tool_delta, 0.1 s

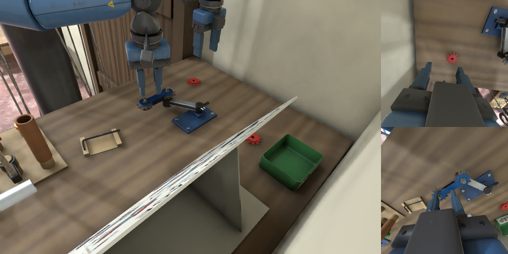R -83 360 527, 0 100 0, 95 0 31, 30. L 71 340 736, 0 100 0, -73 0 -69, 62. Base. Camera 1276, 4 68 73, 100 -6 0

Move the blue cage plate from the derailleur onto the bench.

R504507500500500553500 L500500500 B500500500
